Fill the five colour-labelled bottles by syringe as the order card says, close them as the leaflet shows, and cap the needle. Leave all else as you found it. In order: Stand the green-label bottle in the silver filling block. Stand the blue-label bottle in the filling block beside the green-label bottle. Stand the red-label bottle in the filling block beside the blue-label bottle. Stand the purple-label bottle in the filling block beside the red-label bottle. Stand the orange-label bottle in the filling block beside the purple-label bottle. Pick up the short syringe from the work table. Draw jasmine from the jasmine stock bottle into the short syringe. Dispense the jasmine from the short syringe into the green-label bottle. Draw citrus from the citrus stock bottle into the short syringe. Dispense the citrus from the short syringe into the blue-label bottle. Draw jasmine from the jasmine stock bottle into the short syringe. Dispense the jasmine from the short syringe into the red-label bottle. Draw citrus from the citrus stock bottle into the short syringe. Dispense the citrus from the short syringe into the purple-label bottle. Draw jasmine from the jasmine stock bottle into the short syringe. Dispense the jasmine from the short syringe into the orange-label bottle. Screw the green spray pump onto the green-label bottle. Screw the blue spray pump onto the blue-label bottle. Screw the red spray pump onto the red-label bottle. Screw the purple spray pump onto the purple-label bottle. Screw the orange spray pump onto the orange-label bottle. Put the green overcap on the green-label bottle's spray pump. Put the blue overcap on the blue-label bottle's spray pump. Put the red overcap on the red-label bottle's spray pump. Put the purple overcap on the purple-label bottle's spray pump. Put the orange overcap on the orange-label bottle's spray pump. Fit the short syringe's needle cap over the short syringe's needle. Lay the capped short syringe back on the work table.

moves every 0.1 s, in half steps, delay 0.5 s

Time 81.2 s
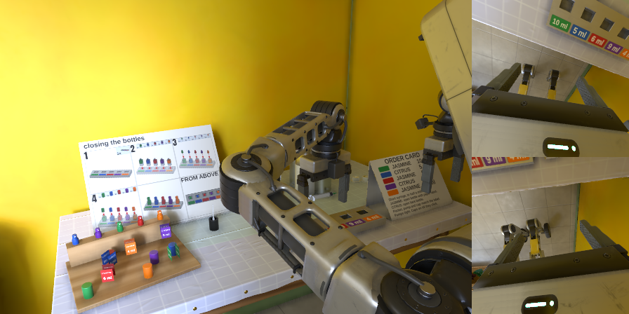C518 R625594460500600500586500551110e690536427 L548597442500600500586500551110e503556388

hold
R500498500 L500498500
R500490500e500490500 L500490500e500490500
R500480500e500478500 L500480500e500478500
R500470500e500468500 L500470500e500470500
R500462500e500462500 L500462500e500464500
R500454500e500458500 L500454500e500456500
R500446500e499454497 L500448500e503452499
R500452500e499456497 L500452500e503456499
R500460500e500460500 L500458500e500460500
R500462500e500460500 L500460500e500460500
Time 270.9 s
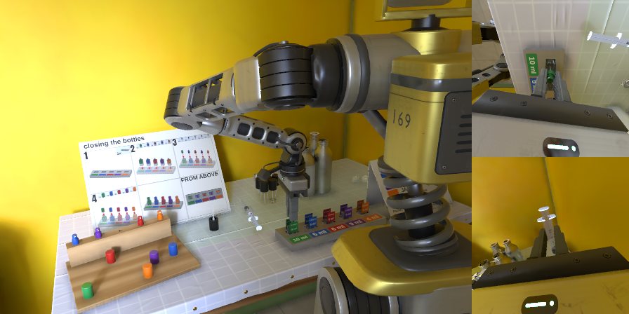C518 R634562539489502599599500511015e689560431 L534619473500600499493501600015e471536452

L500502500500612500500
L500502500501612498500
L500502500501612498500
L502502501500612500500e516476516
L502502501500612500500
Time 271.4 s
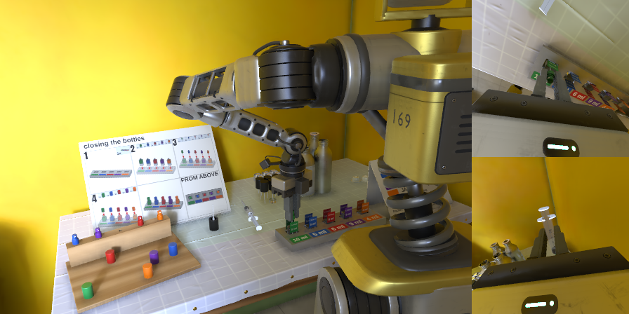C518 R634562539489502599599500511015e689560431 L534619473500600500583500556015e473530455

L500502500500604500500
L500502500500566500500
L500500500501524498500
hold
L500500500500500500500
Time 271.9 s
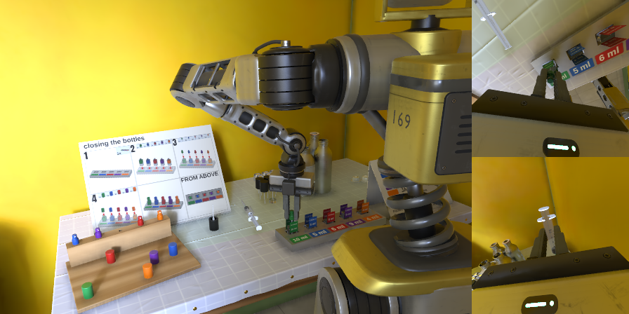C518 R634562539489502599599500511015e689559431 L534619473500600500584500446015e477522460

hold
L502502501500500500510
L500502500500500500509
L500496500
L500472500
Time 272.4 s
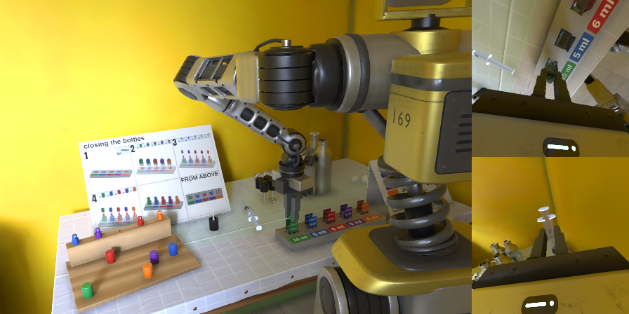C518 R634562539489502599599500511015e689560431 L534619473500600500557500418015e478521460

L497448501500494500500
L489430498501476498500e475452480
L479424495503456499500
R500500500 L460442495503444499500
L442466492501438498500e438506435
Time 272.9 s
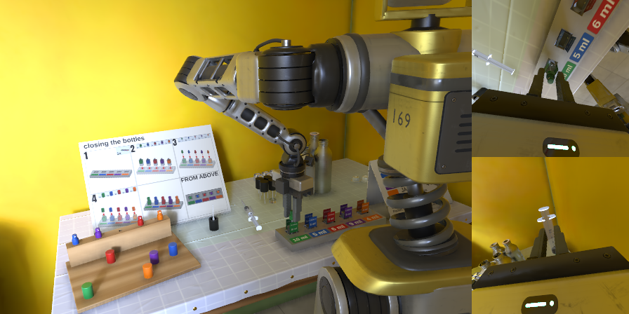C518 R634562539489502599599500511015e689560431 L534619473500600500557500418024e478521460

L426486488501436498500e429518420
L415496486503434499503
L415500486504434498500e442518407
L415502486502434497500e449524405
L413500486502434497500
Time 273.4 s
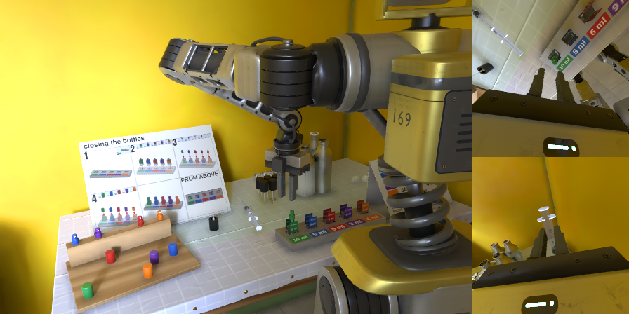C518 R634562539489502599599500511015e689559431 L529603472500600502578501437024e470511453

L413500486504436498500
L414500487502436497500
L414500487502434497500
L414500487502434497500
L415500486503436495503
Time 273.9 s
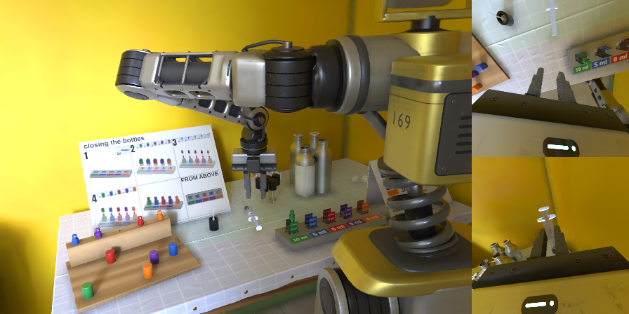C518 R634562539489502599599500511015e689560431 L507601468501600505600499495027e453516429

L415500486503436495500
L414500487502434494500
L414500487502434494500
L414500487503436495500
L415500486503436495500
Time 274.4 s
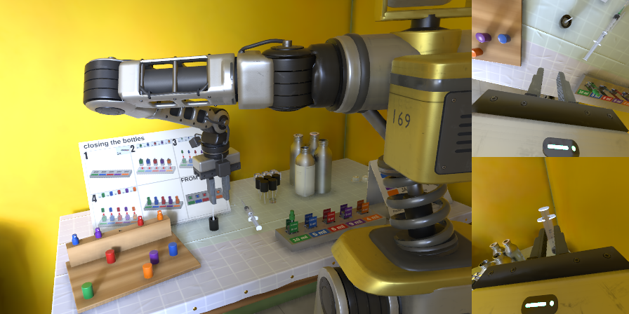C518 R634562539489502599599500511015e689560431 L484600465501600508584495554027e447518405

L415500486503436492500e509510465
L414498487503436492500
L414498487503436492500
L414500485503434492500
L414500487503434492500
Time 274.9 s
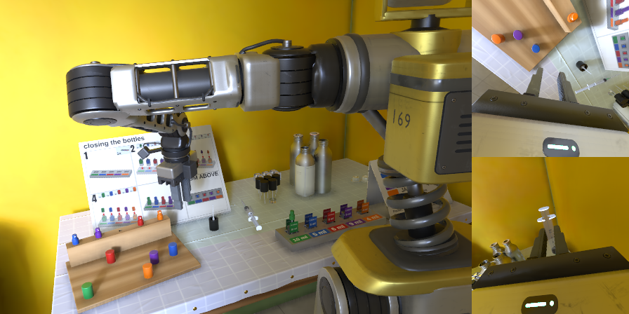C518 R634562539489502599599500511015e689560431 L460600461501599511536490593030e447519389

L414500487504436491500
L414500487504436491500
L414500485502436489500
L415500486502436489500
L417500487502436489500
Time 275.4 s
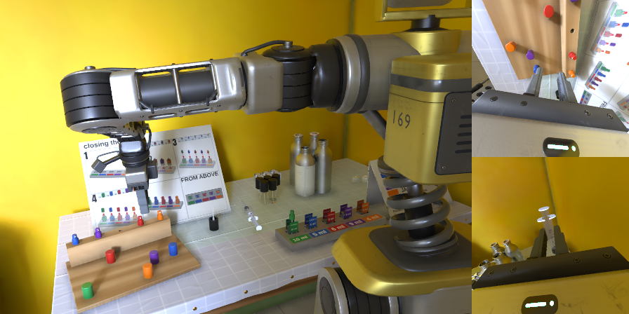C518 R634562539489502599599500511015e689560431 L437600457501599514475487596030e449520383

L419504488502438489500
L429518487502438489500
L441532491504438491500
L458542493503444492500
L473544496502456494500
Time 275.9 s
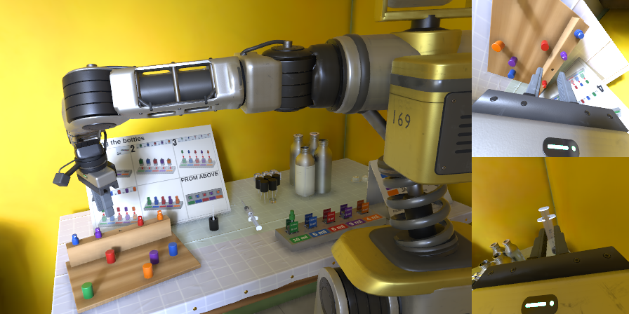C518 R634562539489502599599500511015e689560431 L413600453501598517423490562030e448519387

L488528499501476496500
L496510499
hold
hold
L502520501
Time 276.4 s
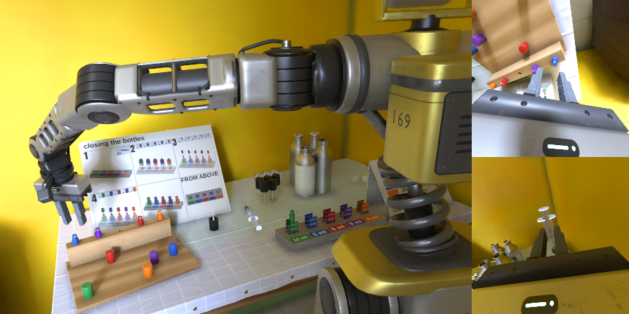C518 R634562539489502599599500511015e689560431 L396606451500598520400498509030e447520400

L500540500500500500494
L500542500
L499532502
L500516500
L500506500
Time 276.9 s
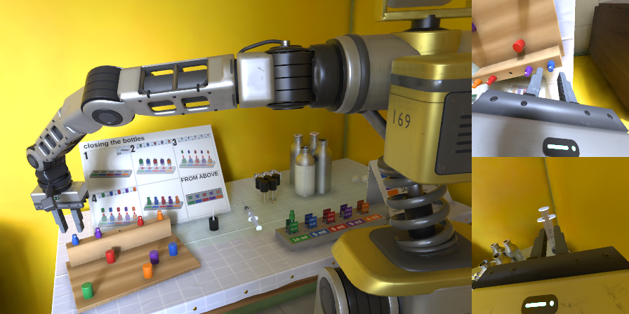C518 R634562539489502599599500511015e689560431 L394610450500598521400500499030e447521405

hold
L500500500500500500485
hold
hold
hold
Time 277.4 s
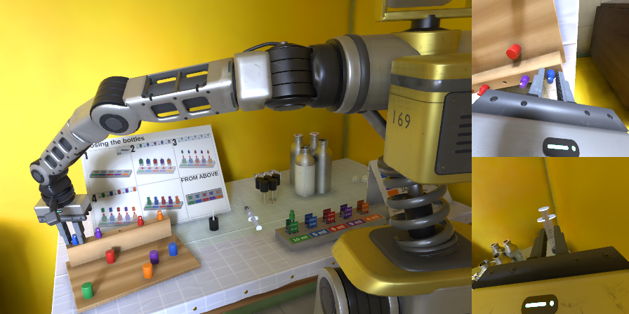C518 R634562539489502599599500511015e689560431 L394619451500598521400500499024e448526410

L500500500500500500494
hold
hold
hold
hold
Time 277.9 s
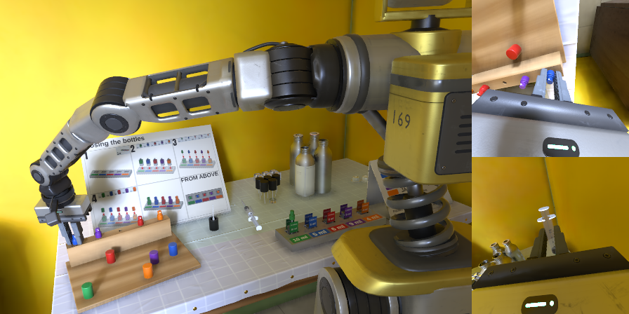C518 R634562539489502599599500511015e689560431 L394619450500598521400500499015e448527410

L500474500
L500448500
L503434499
L511430502500498500500
L533434505498492499500
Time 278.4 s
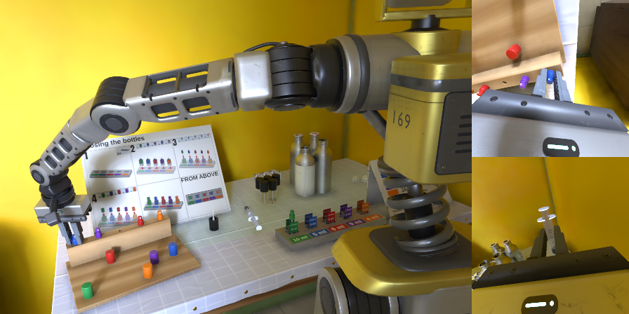C518 R634562539489502599599500511015e689560431 L394619450500598521400500499015e448527410

L556440510498486499500
L575446515498480499500
L588450517498478499500
L592452517498476499500
L592452517498476499500
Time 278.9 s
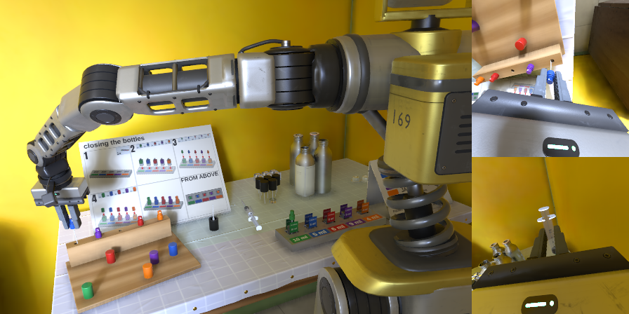C518 R634562539489502599599500511015e689560431 L396604451499598521400500497015e447519396

L594454518498476499500
L595454517497476498500
L595454517498476496500
L594454518499476497500
L594454518498476499500
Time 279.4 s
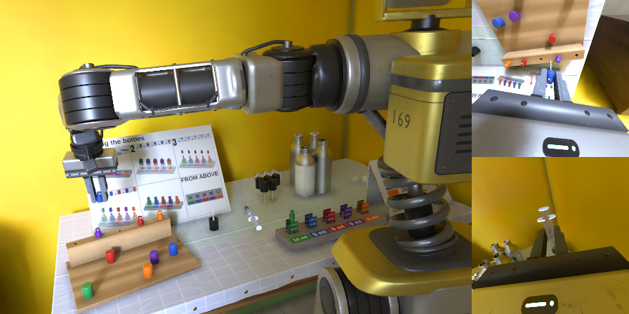C518 R634562539489502599599500511015e689560431 L415590454496598519402500480015e449519381

L597454518497476498500
L597456518498474496500
L597460518498474496500
L599472519498474499500
L600488520498474499500
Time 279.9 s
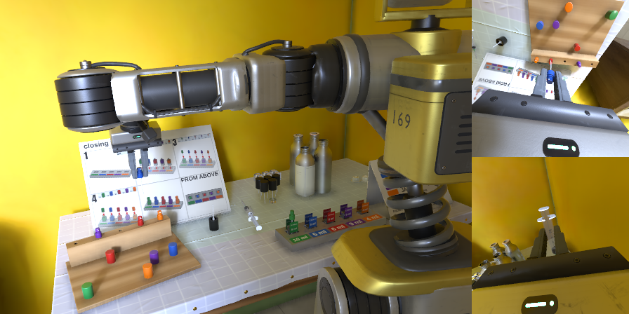C518 R634562539489502599599500511015e689560431 L441577459492598517409500458015e450518378

L601508518500474500500
L601524518500474500500
Re501500498 L599536519500476500500e505494598
L595542517500476500500e514494604
L594542518503474499500
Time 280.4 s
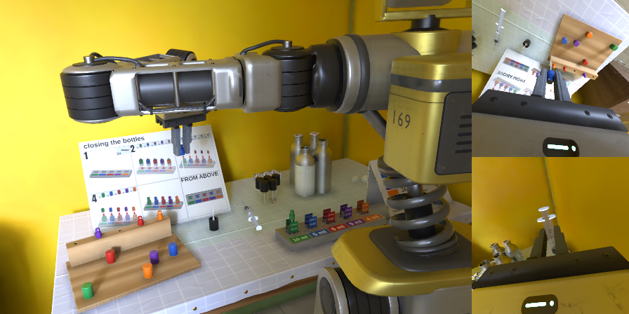C518 R634562539489502599599500511015e689560431 L467566464489599513422500438015e447517389

L595544517503474499500
L595544517500476500500
L594542518500476500500
L596542519502476501500
L597544518502476501500e580530596
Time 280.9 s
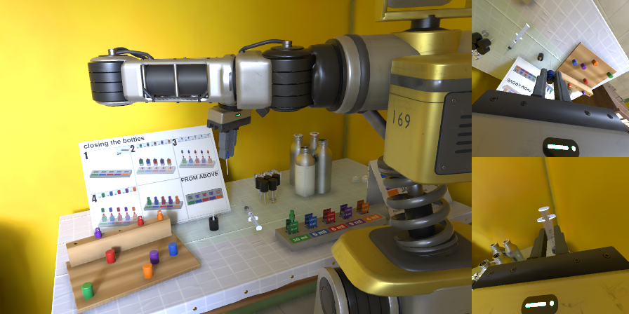C518 R634562539489502599599500511015e689560431 L494573469485598510438499421015e448515415

L595544517503476499500e582526583
L594542516503476499500
L589540515500476500500
L580540514500480500500
L554540510501488498500
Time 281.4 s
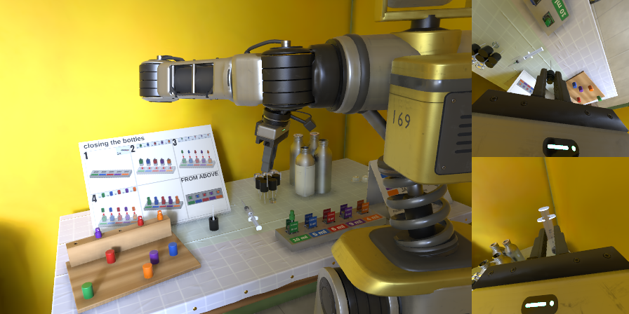C518 R634562539489502599599500511015e689560431 L523586474482598507460499408015e467522451

L525536505503494499500
L506522502
L500508500500500500500
hold
hold
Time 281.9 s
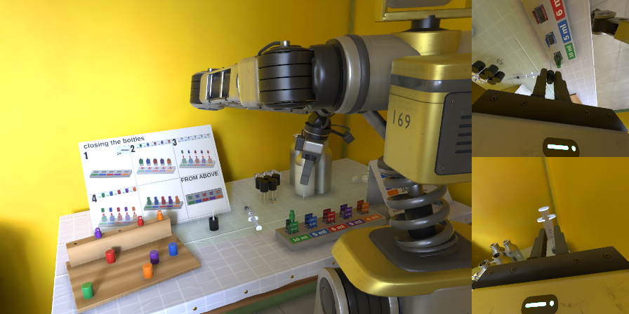C518 R634562539489502599599500511015e689560431 L545596478480598504479500402015e486530464

L497510501
L496520499
L498526499
L500528500
L500534500
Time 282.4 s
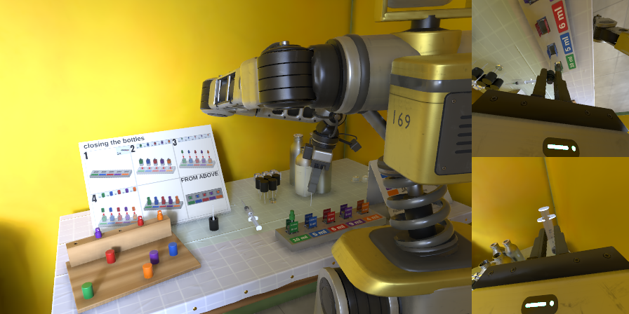C518 R634562539489502599599500511015e689560431 L548601479480598504481500402015e490533465

L500540500
L501542498
L500536500
L500526500
L500516500500508500500
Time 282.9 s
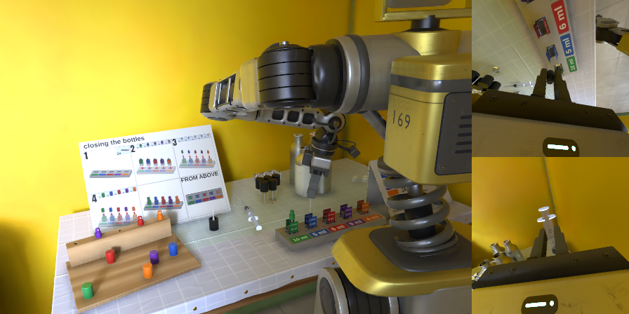C518 R634562539489502599599500511015e689560431 L548607479479598504481500402015e490537465

L500510500500546500500e498488503
L500510500500588500500e491478503
L499512502500608500500e484472501
L497512501500612500500e481470499
L499502502500610500500e478464500
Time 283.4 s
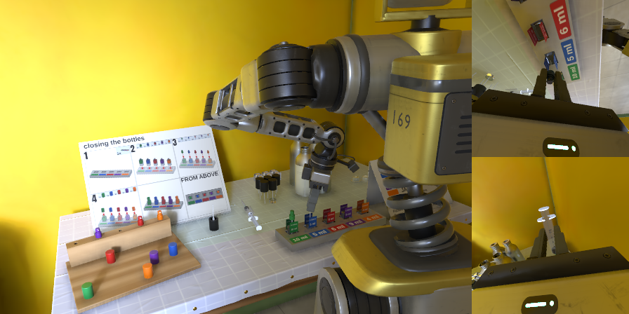C518 R634562539489502599599500511015e689560431 L548616479479598504481500402015e491541464

L499502502500610500500
L502502501500612500500e478460497
L502502501500612500500
L500502500500610500500e492454502
L500502500500602500500
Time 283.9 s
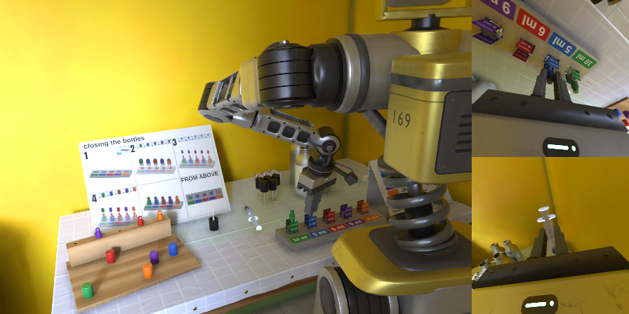C518 R634562539489502599599500511015e689560431 L548618479488598517419501442015e489535464

L500502500500564500500
L500502500500524500500
hold
hold
hold
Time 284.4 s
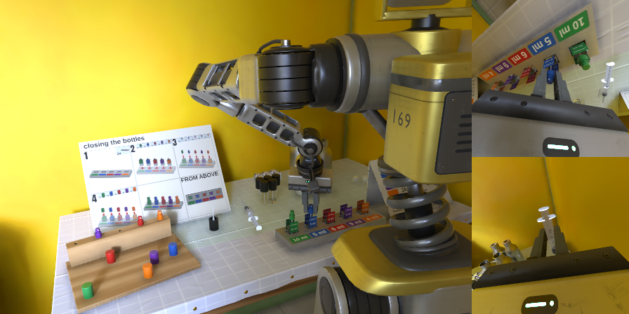C518 R634562539489502599599500511015e689560431 L548618479509598519409501541015e484524464

hold
L500502500500498500510
L500502500500498500507
hold
hold
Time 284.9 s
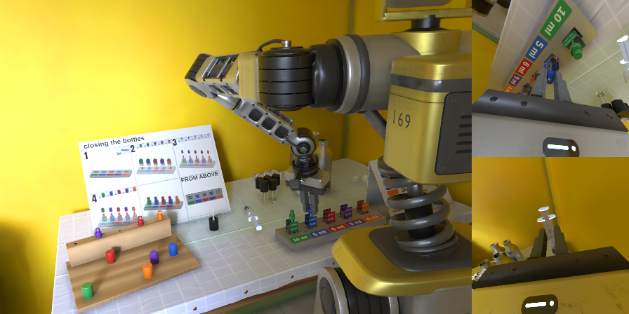C518 R634562539489502599599500511015e689560431 L548618479515598515425501566015e484520464

L499498502498474503500e496524495
L498498503492430504500
L498500503491398503500
L499500502491388503500e513536502
L498500499489388502500
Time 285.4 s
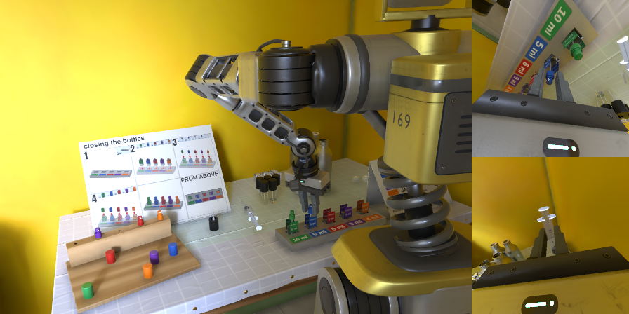C518 R634562539489502599599500511015e689560431 L548618479514598516424501565022e484521464

L498500499488388499500e508528498
L499500497489386495500
L502500497490386493500
L501502498493388493500e492526487
L501500498494388491500
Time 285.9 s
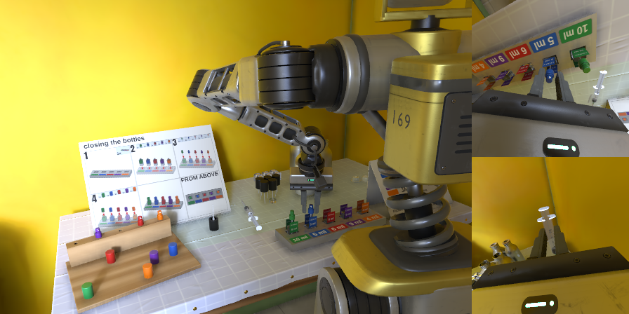C518 R634562539489502599599500511015e689560431 L548618480501599514400501505022e484529463

L501500498496414492486
L500500500499458497500
hold
L502500501
L502500501501526498500
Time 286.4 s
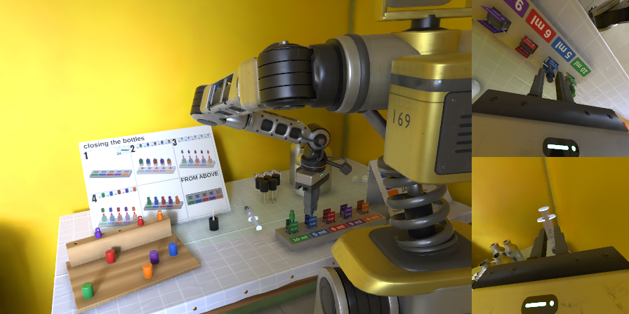C518 R634562539489502599599500511015e689560431 L548618479497600502448500415022e484537461

L500502500501568498500e503480509
L500502500500598500500
L500502500500608500500
L500502500500608500500
L500502500500608500500e509480511
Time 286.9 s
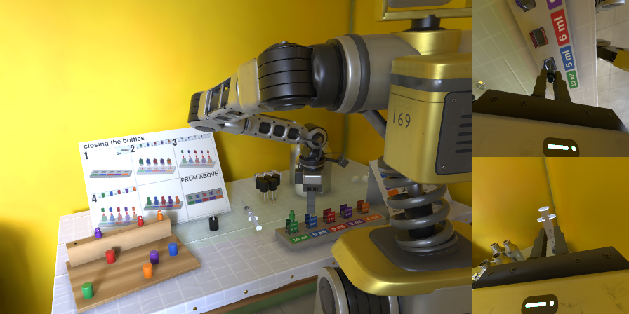C518 R634562539489502599599500511015e689560431 L548618479500600500483500401015e483540459

L500502500500610500500
L500502500501610498500
L498502499501608498500e508476510
L498502499500608500500
L500502500500608500500
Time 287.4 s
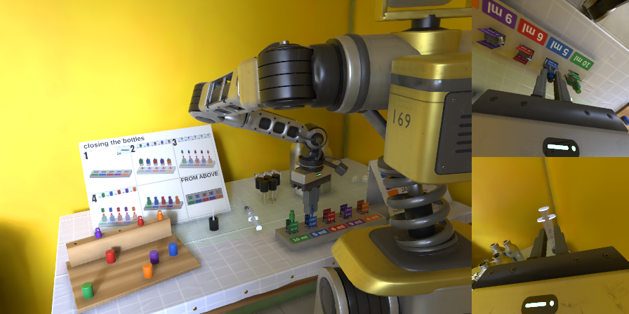C518 R634562539489502599599500511015e689560431 L548618479500600500416500445015e484535462

L500502500500608500500
L498502499500608500500
L498502499500608500500e513480509
L498502499499608502500
L498502499501610503500
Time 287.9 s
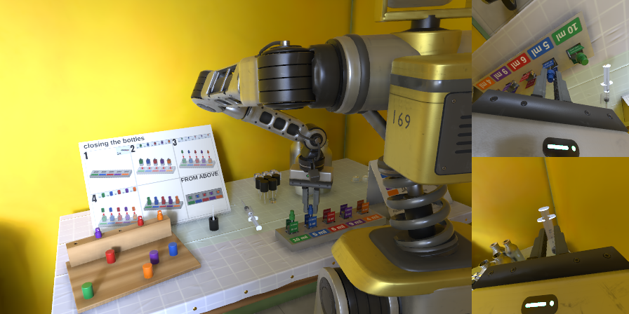C518 R634562539489502599599500511015e689560431 L548618479500600500410500544015e486529465

L498502499502610501500
L498502499500608500500e516480509
L500502500499608502500e513490506
L499502502499608502500e500504500
L497502501500608500500
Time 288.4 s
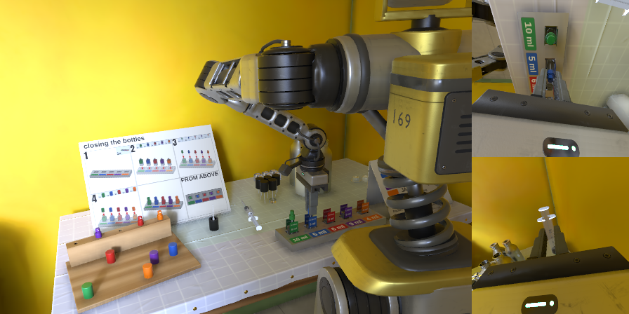C518 R634562539489502599599500511015e689560431 L548618479500600500500500600015e490523467

L497502501500608500500
L500502500502610501500e500502500
L500502500502610501500
L499502502502608501500
L499502502502608501500e497508498
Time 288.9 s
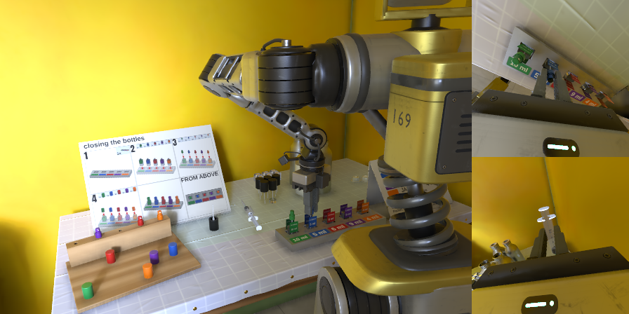C518 R634562539489502599599500511015e689560431 L548619479500600500580500560015e491521468

L501502503500608500500
L501502503500608500500
L502502501502584501500
L502502501502542501500
hold
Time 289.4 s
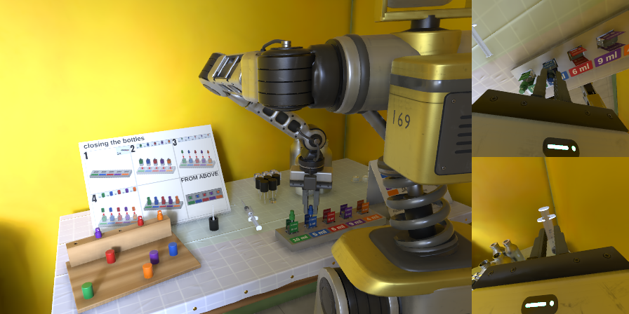C518 R634562539489502599599500511015e689560431 L548619479500600500589500454015e491521468

hold
hold
L500502500500498500510
L500502500500498500507
hold
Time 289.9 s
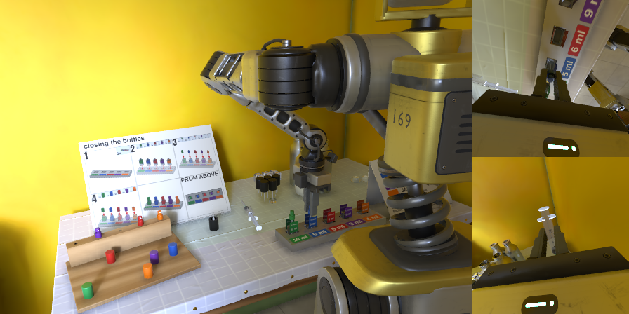C518 R634562539489502599599500511015e689560431 L548619479500600500539500408015e492519469

L502498501501468498500
L502498501501424498500
L500498500500400500500
L500500500499394502500
L500500500500392500500
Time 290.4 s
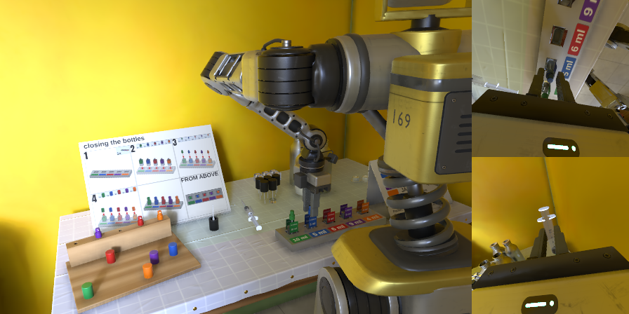C518 R634562539489502599599500511015e689560431 L548619479500600499539500408021e492520469

L500500500500392500500
L500500500500394500500
L500500500500394500500e490514493
L500500500500392500500
L500500500500392500500
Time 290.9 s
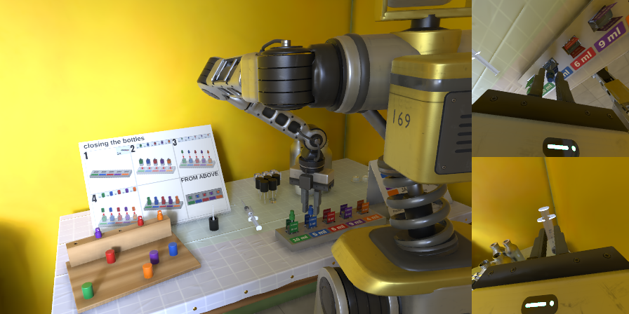C518 R634562539489502599599500511015e689560431 L548619479500600500588500452022e490523467

L500500500500394500500
L500502500500394500500
L500502500500394500500e493516493
L500500500500392500500
L502498501500392500500
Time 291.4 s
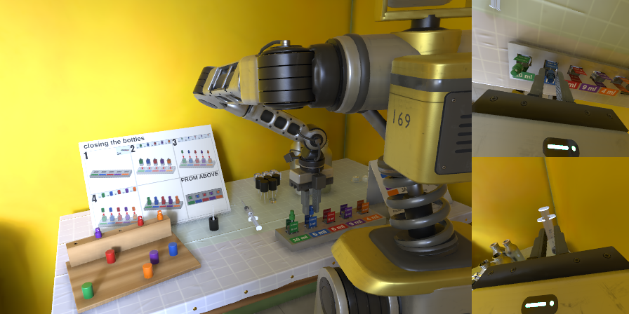C518 R634562539489502599599500511015e689560431 L548619479500600500587500549022e487528465

L500500500500394500500
L500500500500394500500
L500500500500394500487
L500500500500424500500
L500502500500468500500
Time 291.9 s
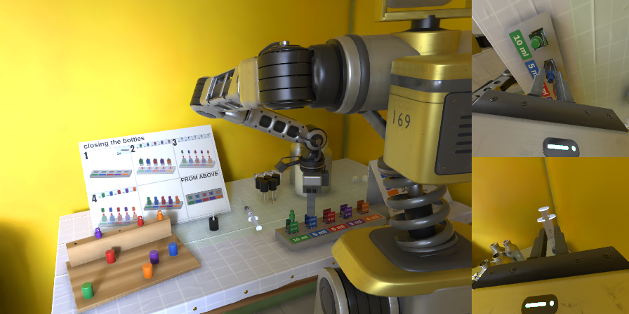C518 R634562539489502599599500511015e689560431 L548619479500600500495500600022e484535462

hold
hold
L500502500500534500494e503486507
L500502500502576501500
L500502500500600500500
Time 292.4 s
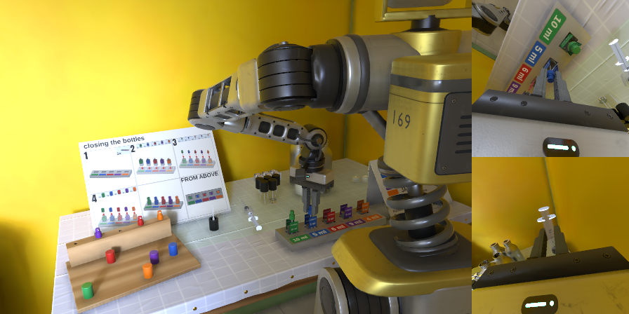C518 R634562539489502599599500511015e689560431 L548619479500600500422501563015e483540460

L500502500500608500500
L500502500500608500500
L500502500500606500500
L500502500500606500500e509476511
L500504500500608500500
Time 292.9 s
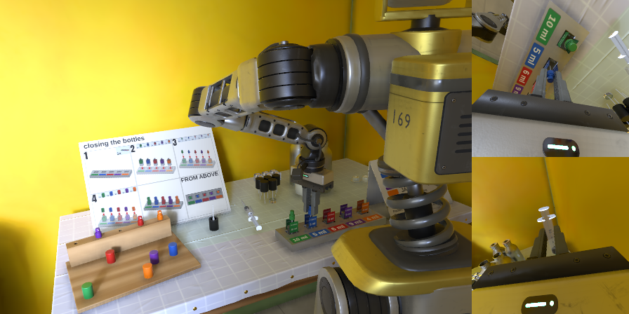C518 R634562539489502599599500511015e689560431 L548619479500600500441500581015e484537461

L500504500500608500500
L500502500500606500500
L500502500500606500500
L500504500500606500500
L500504500500608500500e510478510
